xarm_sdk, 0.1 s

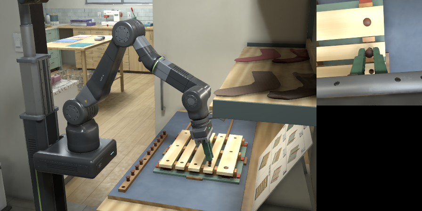R 663 -157 93, 26 0 -97, -1 -100 0, 15. Base. Camera 858 -1387 685, -29 91 -30, 96 30 -2
arm.set_servo_cartesian([662.6, -157.0, 93.0, 180.0, -15.0, -0.4])
arm.set_gripper_position(113)
base.move(0.0, 0.0, 0.0)

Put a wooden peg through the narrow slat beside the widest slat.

arm.set_servo_cartesian([661.6, -158.3, 90.0, 180.0, -15.0, -0.4])
arm.set_gripper_position(0)
